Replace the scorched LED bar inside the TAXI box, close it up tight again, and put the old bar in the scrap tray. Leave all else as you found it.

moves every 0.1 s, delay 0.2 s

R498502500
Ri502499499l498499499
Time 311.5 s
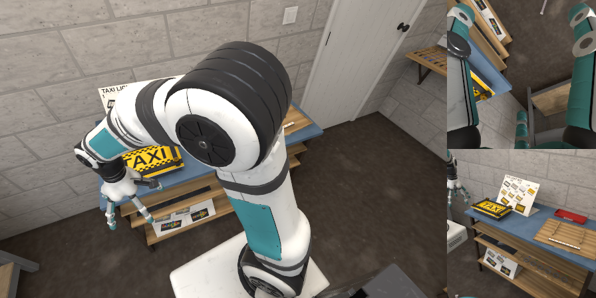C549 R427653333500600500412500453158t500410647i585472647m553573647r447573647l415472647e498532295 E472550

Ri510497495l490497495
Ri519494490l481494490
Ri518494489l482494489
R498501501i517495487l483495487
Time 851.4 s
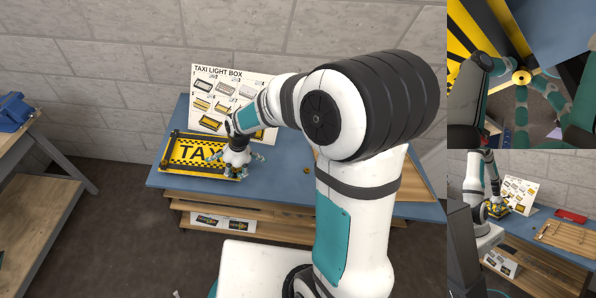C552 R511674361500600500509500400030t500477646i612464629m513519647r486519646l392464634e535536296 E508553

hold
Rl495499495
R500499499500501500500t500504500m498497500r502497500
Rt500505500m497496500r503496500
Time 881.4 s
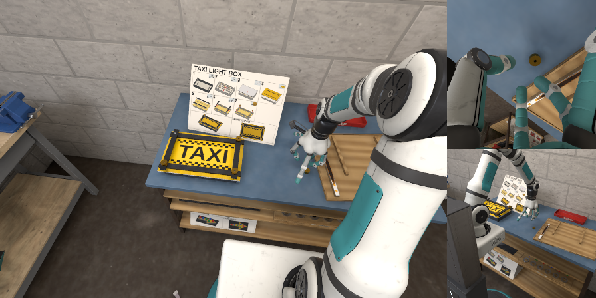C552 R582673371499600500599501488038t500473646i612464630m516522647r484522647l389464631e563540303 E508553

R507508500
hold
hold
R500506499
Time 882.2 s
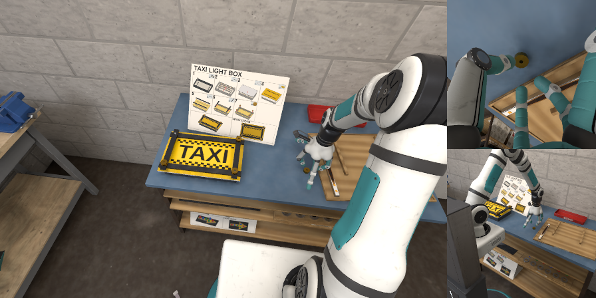C552 R588684372500600500600500497038t500473646i612464630m516522647r484522647l389464631e566545309 E508553

R500512499
R500509499
R500507499
R500504499
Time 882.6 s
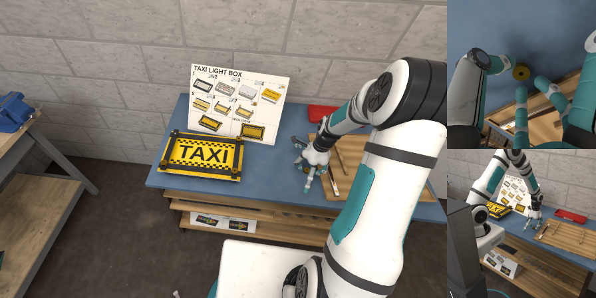C552 R588691372500600500600500497038t500473646i612464630m516522647r484522647l389464631e568548312 E508553

hold
hold
Rt500503500m498497500r502497500
Rt500507500m496494500r504494500
Rt500509500m495492500r506492500
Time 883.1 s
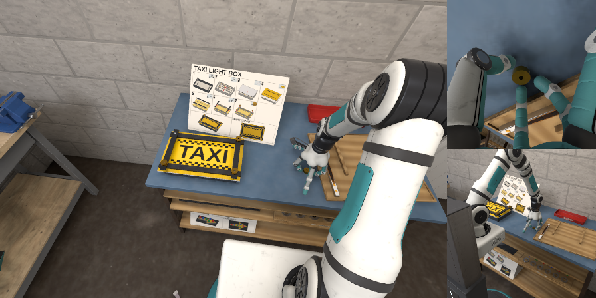C552 R588692372500600500600500497037t500473646i612464630m515522646r484522647l389464631e568549313 E508553

Rt500505500m497496500r503496500
Rt500504500m497496500r503496500
Rt500505497m498497497r503496497l499500499
Rt500510494i497501503m495493495r506492495l502501502
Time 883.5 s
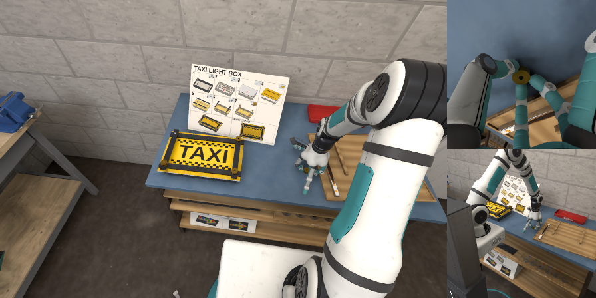C552 R588692372500600500600500497023t500481647i612464630m511516647r488516647l389464631e568548313 E508553

Rt500514491i494502506m493490493r508489492l505502505
R500497499500499500500i493502506l507502506
R499490499500498500500t500513493i493502505l507502506
R494482500500491500500i494502505l506501504
R486475502500478500500i494502504l504501503
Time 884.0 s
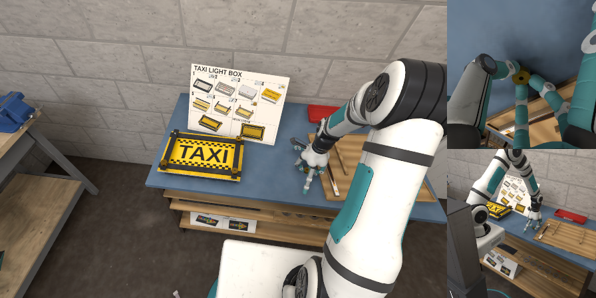C552 R587692372500600500600500498020t500482645i606466635m511515646r490515646l395466636e567548312 E508553

R478468505500466500500i494502504l504501502
R472463506500458500500r506489494l504501502
R469463507500454500500i495502503
R467467508499453500500i495502503l505502503
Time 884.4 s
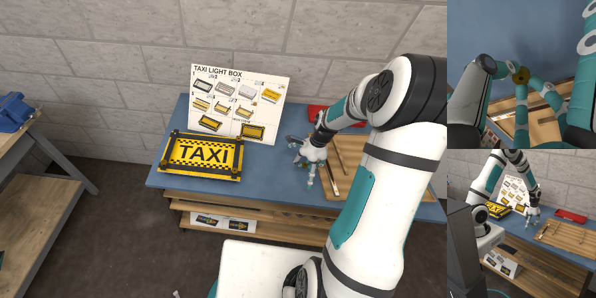C552 R580680374501600500594499535020t500482646i599468640m511515646r490515646l401468640e561541306 E508553

R466474509499455500500l506502503
R465483509500459501500i497501502
R467490508500464501500
R470495507500469500500l503501501
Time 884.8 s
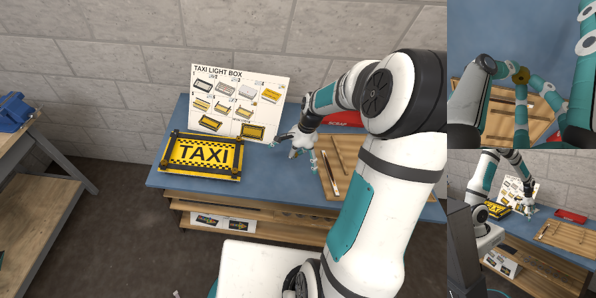C552 R566668378501600500551499586020t500482646i594470643m510515646r489515646l407470643e554538301 E508553

R473497506500472500500
R474498506500473501500
R474498506500474501500
R474499506500475500500
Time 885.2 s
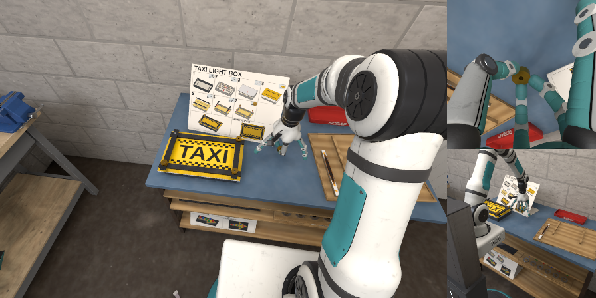C552 R553666381501600500507500600020t500482646i593470644m510515646r489515646l411471645e550538302 E508553

R474499506500474500500
R474498506500474501500
R474498506500474501500
R474498506500474500500
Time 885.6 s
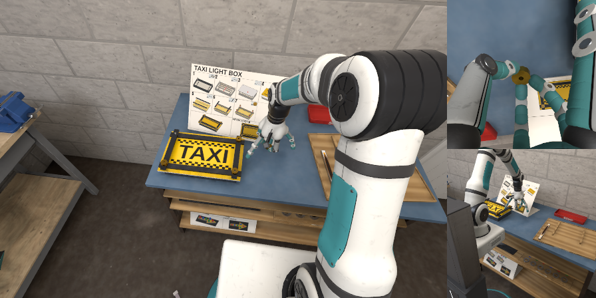C552 R541666384501600500469500595020t500482646i593470644m510515646r489515646l411471645e546540305 E508553

R474499506500475500500
R473499506500475501500
R474499506500474501500
R474498506501474500500
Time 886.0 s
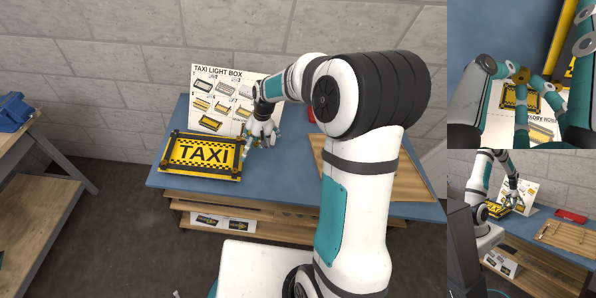C552 R530665388500600500435500576020t500482646i593470644m510515646r489515646l411471645e541542307 E508553

R474498505501474500500
R474498506500474500500
R474498506500474500500
R474498506500474501500
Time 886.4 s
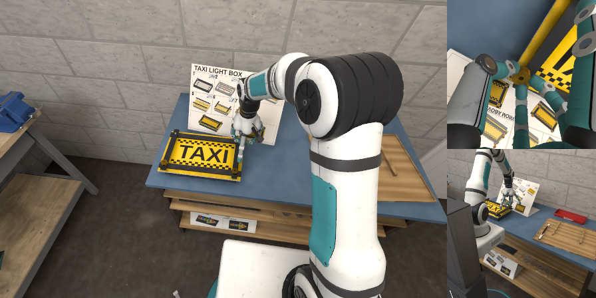C552 R518665391500600500411500546020t500482646i593470644m510515646r489515646l411471645e537544309 E508553

R474498506500475501500
R474498506500475500500
R473499506500474500500
R474499506501474500500
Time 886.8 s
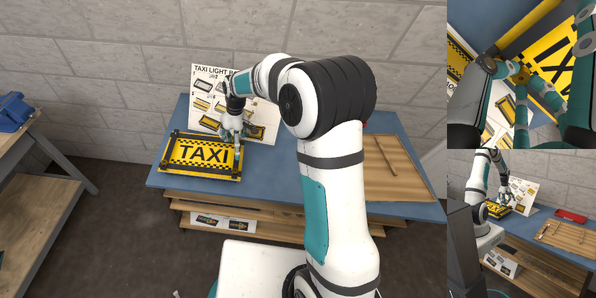C552 R507665394500600500400500509020t500482646i593470644m510515646r489515646l411471645e532547312 E508553

R474499506501474501500
R474498506500474501500
R474498506500474500500
R474498506501474500500
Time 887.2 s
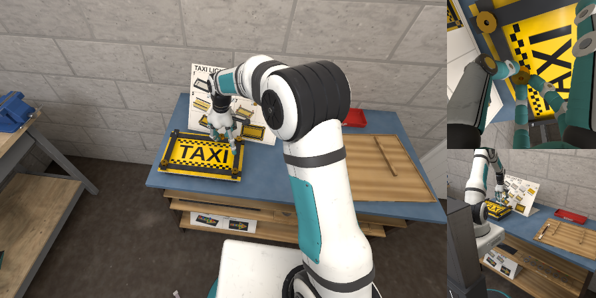C552 R495665397500600500405500470020t500482646i593470644m510515646r489515646l411471645e526551315 E508553

R474498505500474500500
R474498506500475500500
R473498506500475501500
R474498506500474501500i501499499m494491495r507488493
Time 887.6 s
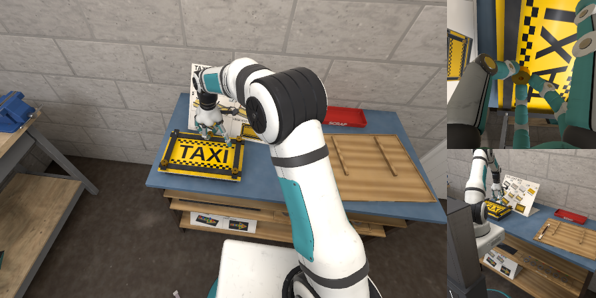C552 R484665400501600500423500436020t500482646i593470644m510515646r489515646l411471645e521556317 E508553

R474498506501474500500
R474498506501474500500
R474498506500474500500i499500500
R474498506500474501500
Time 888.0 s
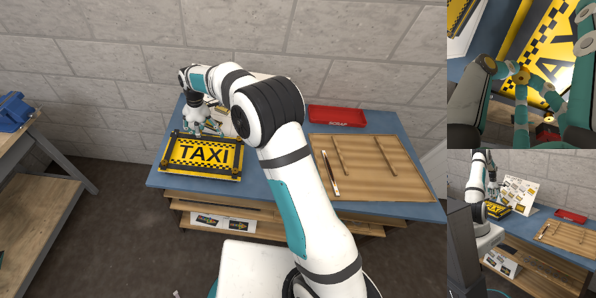C552 R472664403501600500453501412020t500482646i593470644m510515646r489515646l411471645e515563320 E508553

R474499506500474501500i498501501
R474498506500474500500i497501501
R474498506501475500500
R474498506501475501500
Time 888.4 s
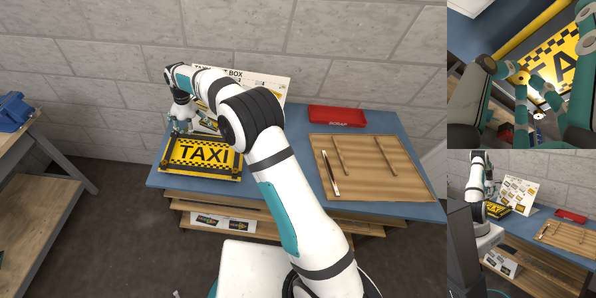C552 R461664407500600500490500400020t500482646i591470644m510515646r489515646l411471645e510571323 E508553

R477498505500477501500
R481499504500481500500
R487499502500487500500
hold
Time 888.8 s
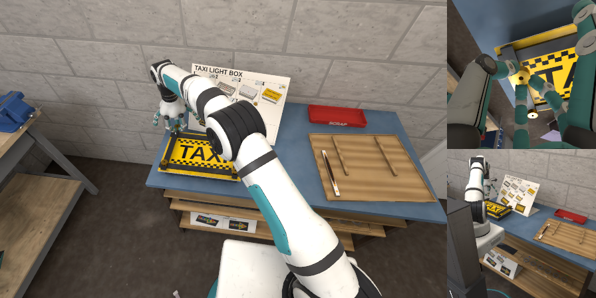C552 R450664409500600500526500403020t500482646i589471645m510515646r489515646l411471645e504582326 E508553

hold
hold
hold
hold
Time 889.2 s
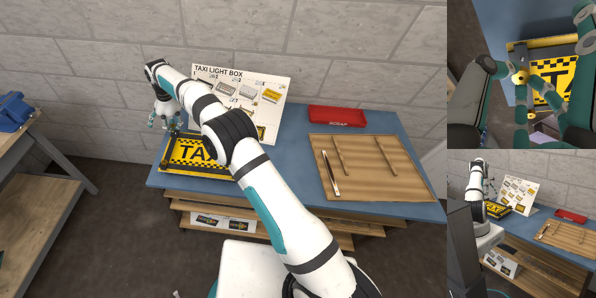C552 R447664410500600500533500406020t500482646i589471645m510515646r489515646l411471645e503584326 E508553

R502498499
hold
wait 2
R501506499
R502514499
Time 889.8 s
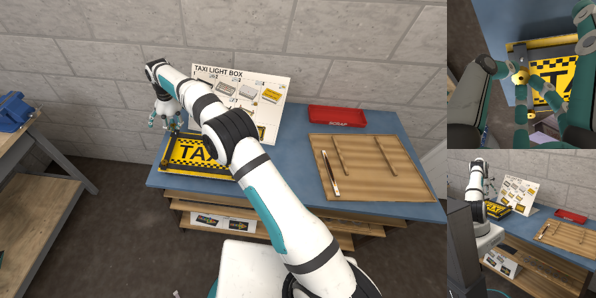C552 R448664410500600500533500406020t500482646i589471645m510515646r489515646l411471645e504584326 E508553

R502518499
R502517499
R502512498
R502507498
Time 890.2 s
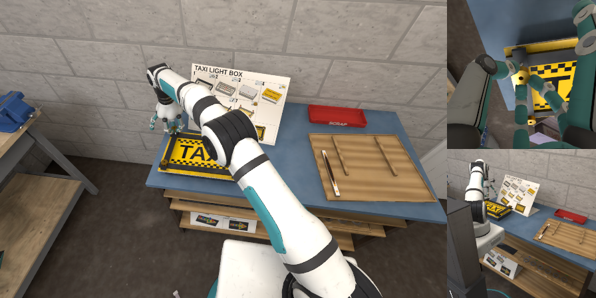C552 R448670410500600500533500406020t500482646i589471645m510515646r489515646l411471645e503587327 E508553

R501504499
R501503499
R501501498
hold
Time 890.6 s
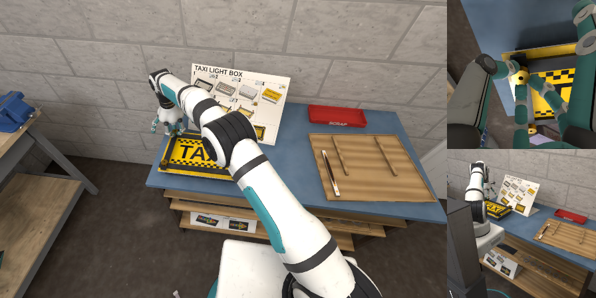C552 R448673411500600500533500406020t500482646i589471645m510515646r489514646l411471645e503588327 E508553

hold
R501501498500507500500
R501501498500517500500
R501501498500533500500
R501501498500546500500
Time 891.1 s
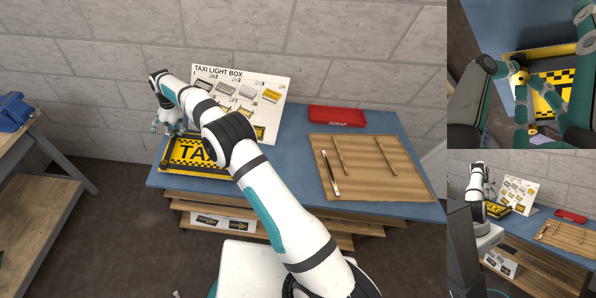C552 R448673411500600500526500403020t500482646i589471645m510514646r489515646l411471645e503588327 E508553

R501501499500551500500
R501501499500552500500
R502501499500553500500
R502501499500553500500
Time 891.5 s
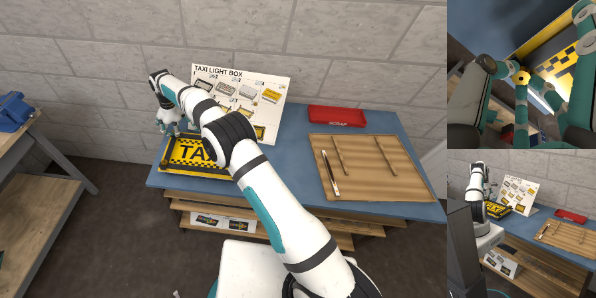C552 R448674411500600500462500407020t500482646i589471645m510514646r489515646l411471645e503588327 E508553

R502501499500553500500
R502501499500553500500
R502501499500553500500
R502501499500553500500
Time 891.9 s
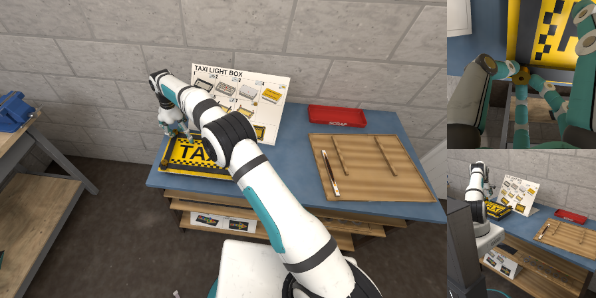C552 R448674411500600500408500460020t500482646i589471645m510514646r489515646l411471645e503588327 E508553

R502501499500553500500
R502501498500553500500
R502501498500553500500
R502501499500553500500
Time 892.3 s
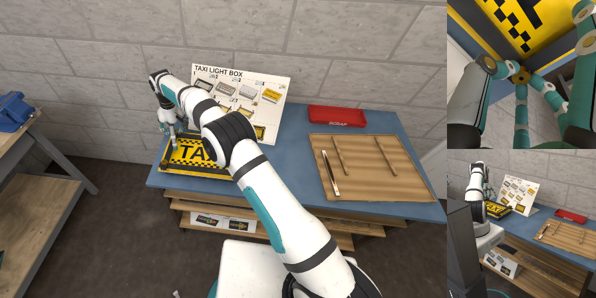C552 R448674411500600500407500536020t500482646i589471645m511514646r490515646l411471645e503587327 E508553

R502501499500553500500
R502501498500553500500
R502501498500553500500
R502501498500553500500
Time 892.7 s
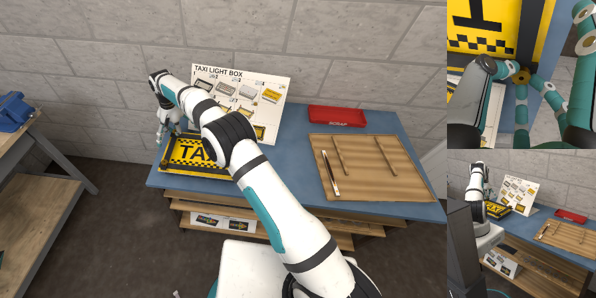C552 R448674411500600500459500591020t500482646i589471645m511514646r490515646l411471645e503588327 E508553

R502501498500553501500
R502501498500553501500
R502501498500553500500
R502501498500553500500
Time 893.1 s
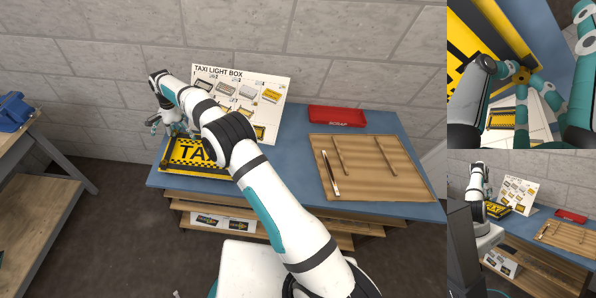C552 R448674411500600501534500594020t500482646i589471645m511514646r490515646l411471645e503587327 E508553

R502501498500553500500
R502501498500553500500
R502501498500552500500
R502501498500552500500
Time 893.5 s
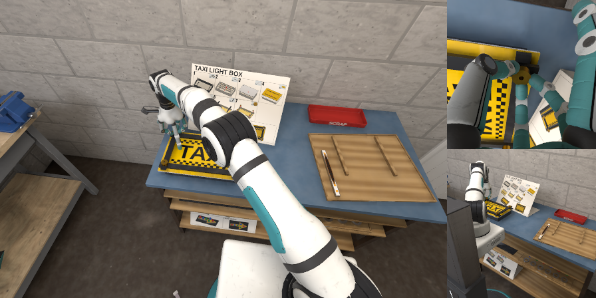C552 R448674411500600501590500543020t500482646i589471645m511514646r490515646l411471645e503587327 E508553

R502501498500553501500
R502501498500553501500
R501501498500553500500t499514492m493492495r505488493
R501501498499540500500
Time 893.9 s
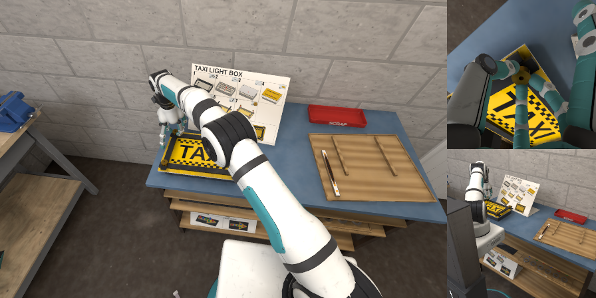C552 R448674411500600501595501468020t500482646i589471645m511514646r490515646l411471645e503587327 E508553

R501501498500519500500
hold
hold
R501500499500498500500t499510495m496494497r504492496
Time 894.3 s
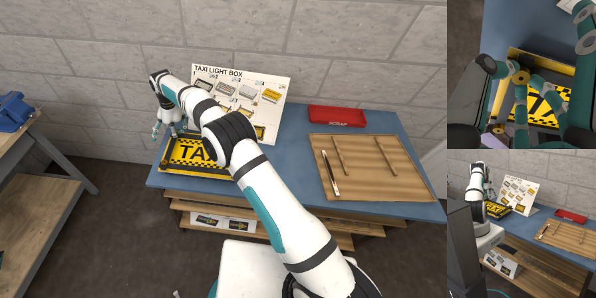C552 R448674411500600501571501430020t500482646i589471645m510514646r489514646l411471645e503587327 E508553

R501499499499493500500t500503499m499498499r501497499
R501499498500475500500t500499500m501500500r500501500
R501499498500457500500m501500500
R501499498500448500500t500499500m501500500r500501500
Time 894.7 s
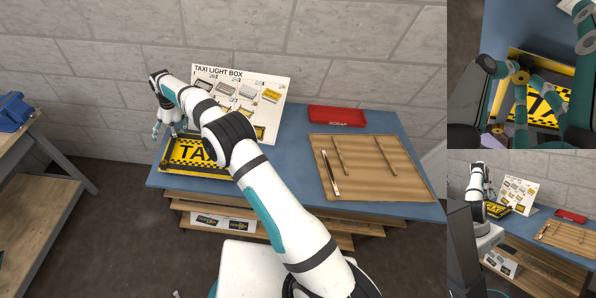C552 R448674411500600500577500436022t500481646i589471645m510515646r488515646l411471645e503587327 E508553

R501499499500446500500t500500499m501500499
R501498499500446500500t500498499i502500499m502502499r499502499l498500499
R501498498500447500500
R501499498500447500500r499501500
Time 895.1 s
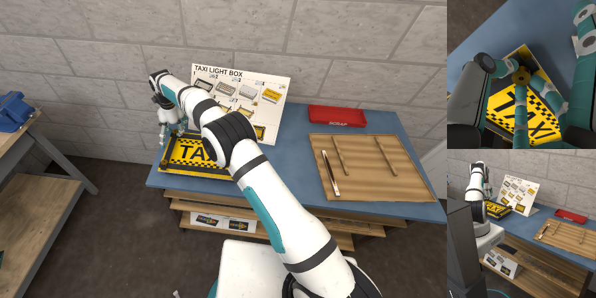C552 R448674411500600500600500507025t500479646i589471645m511516646r488516646l411471645e503588327 E508553

R501499499500446500500i508497496m501501501r499501501l492497496
R501499499500446500500t500499501i514495491r499501501l488496493
R501498498500447500500i515495490m501501501r500501501l487495492
R501498498500447500500i513496490l488496492
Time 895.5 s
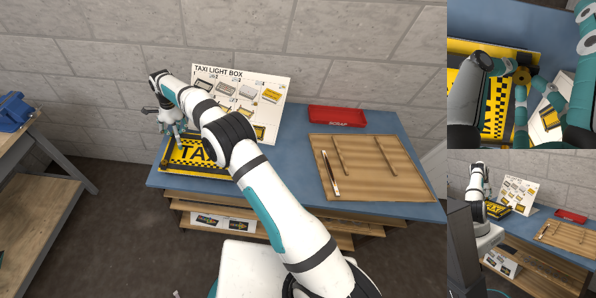C552 R448674411500600500565500576029t500478646i595469642m513518646r486518646l405469642e503588327 E508553

R501498499500447500500i509497493r500501500l491497493
R501499499500447500500i506498495l493498494
R502499498500446500500i503499498
R502499498500446500500i502499499
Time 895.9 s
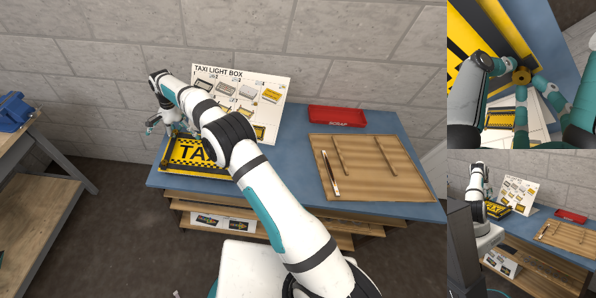C552 R448674411500600500492500600030t500477646i610464631m514519646r486519647l391465633e503588327 E508553

R501498499500447500500
R501499499500447500500
R501499498500447500500
R501499498500446500500i501500499
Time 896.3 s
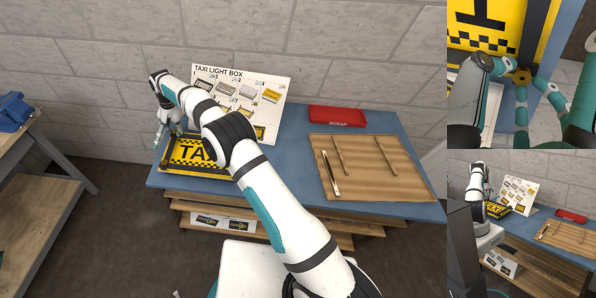C552 R448674411500600500423500564031t500477647i612463630m514519646r486519646l388464630e503588327 E508553

R501498499500446500500
R501499499500447500500
R501499498501447500500
R501498498501447500500i502499498
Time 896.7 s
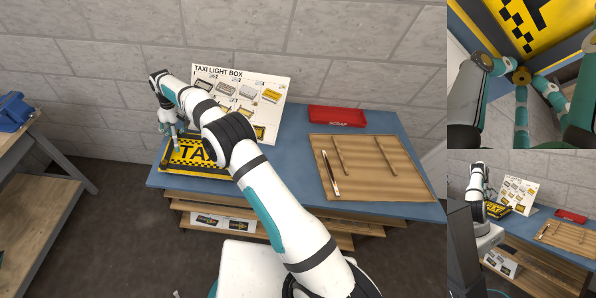C552 R448674411500600500400500490031t500477647i611464631m514519646r486519646l388464630e503588327 E508553

R501498498500447500500
R501499499500446500500
R501499499500446500500i501500499
R501498499500447500500
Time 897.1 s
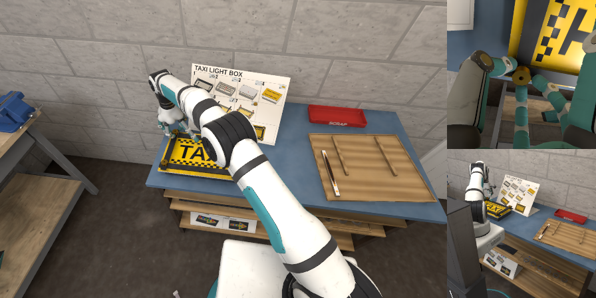C552 R448674410500600500437500422031t500477647i612463630m514519646r486519646l388464630e503588327 E508553

R501499498500447500500
R501499498500447500500
R501498498500460500500
R501498499500481500500
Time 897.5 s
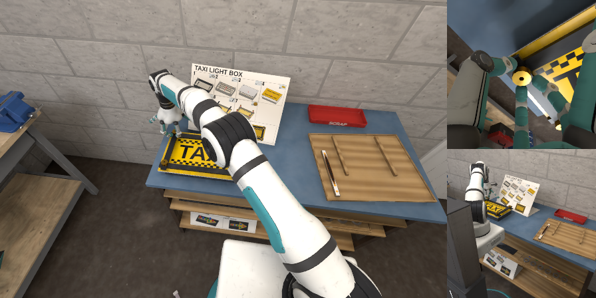C552 R448674410500600500511500401031t500477647i611464631m514519646r486519646l388464630e503588327 E508553

hold
hold
hold
Rt500504500m498497500r502497500
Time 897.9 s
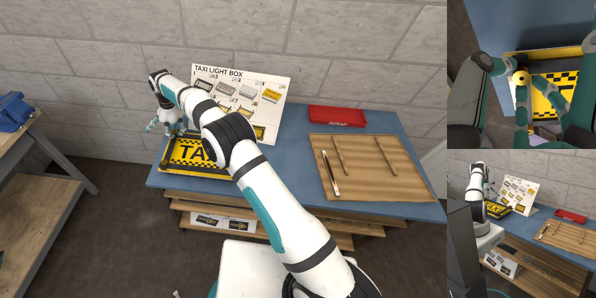C552 R448674411500600500537500407031t500477647i611464631m514519646r486519646l388464630e503588327 E508553

R502499498501502500500t500505500m497496500r503496500
R502499498501503500500t500505500m497496500
R501498498500504500500t500504500m497496500r503496500
R501498499500509500500t500505497i501500499m498497498r502497498l501500501
R501499499500518501500t500510494i498501502m495494495r505493495l506502505
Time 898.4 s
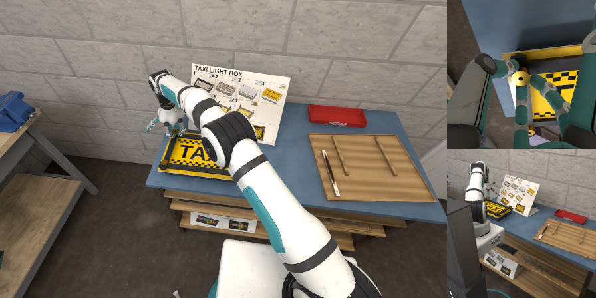C552 R448674410500600501534500406023t500480647i611464631m511515647r488516647l388464630e503587327 E508553

R501499498500532501500t500513492i495502505m493491493r506490493
R501498498500545500500i493502506l506502505
R501498499500551500500t500513492i493502506m493491494r506490493l506502505
R501498499500552500500i494502504l506502505
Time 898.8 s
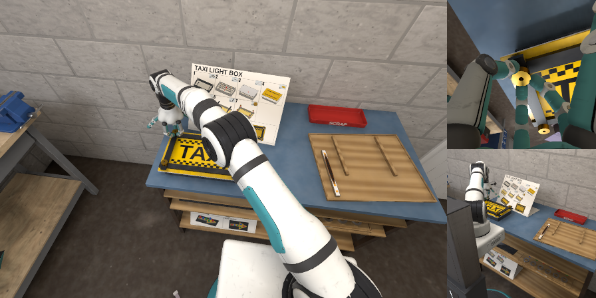C552 R448674410500600500499500400021t500482646i608465634m511514646r489515646l393465634e503587327 E508553

R501497499500552500500i496501503r506490494l506502504
R501497499500553500500i496501503l506502504
R501497498501553500500i496501503l506502503
R501497498501552500500i499500501l506502503
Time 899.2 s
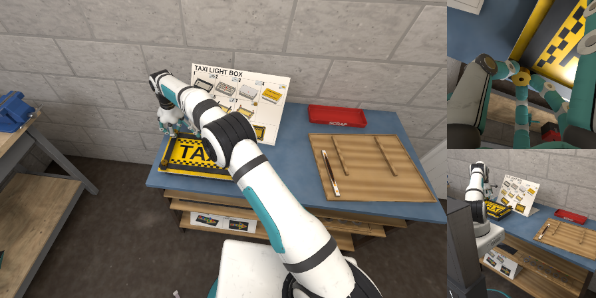C552 R448674410500600500430500429021t500482645i601467639m511515646r489516646l400468640e503588327 E508553

R501497499500552501500t500512493r506489494l505502503
R501498499500552501500l506502503
R502498499500552500500
R502497499500552500500
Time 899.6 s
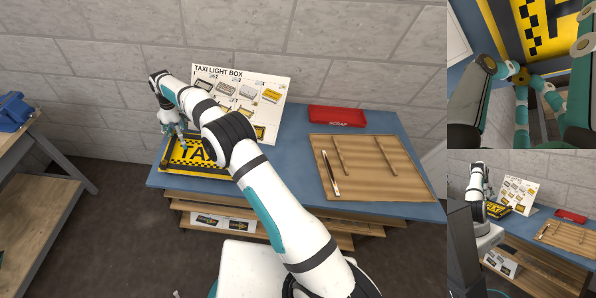C552 R448674410500600500400500499021t500482646i598468641m511515646r489516646l407470643e503587327 E508553

R501498499500553500500
R502498499500553500500
R502497499500552500500
R502497499500552500500
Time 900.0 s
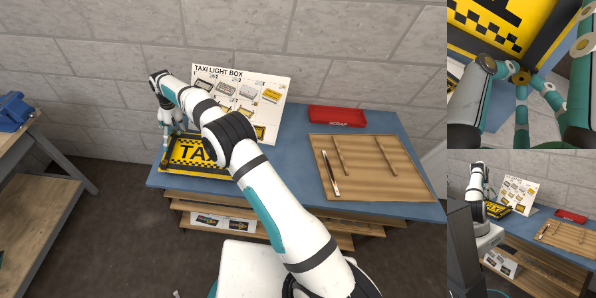C552 R448674410500600500428500569020t500482646i598468641m511515646r490515646l410471645e503588327 E508553

R502498498500552500500
R502498498501552500500
R502497498501553500500
R502497498500553501500
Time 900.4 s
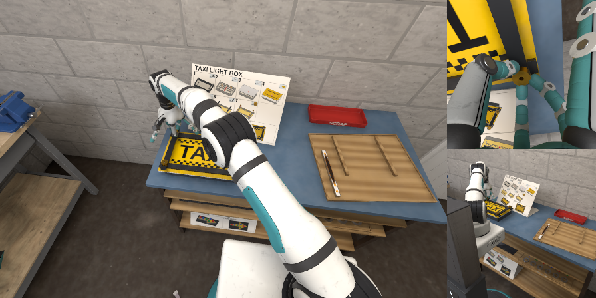C552 R448674410500600500497500600020t500482646i598468641m511514646r490515646l411471645e503587327 E508553

R502498499500552501500
R502498499500552500500
R501497498500552500500
R501497498500552500500
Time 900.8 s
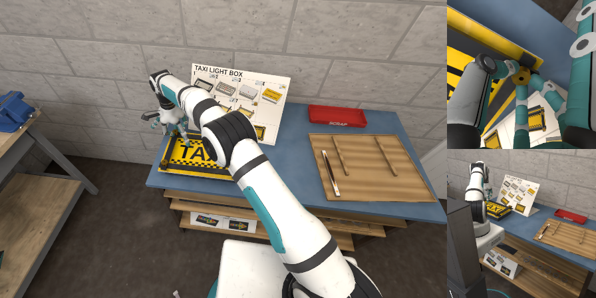C552 R448674410500600500568500574020t500482646i598468641m511514646r490515646l411471645e503587327 E508553

R502498498500552500500
R502498498500553500500
R501497498500553500500
R501498498500552500500
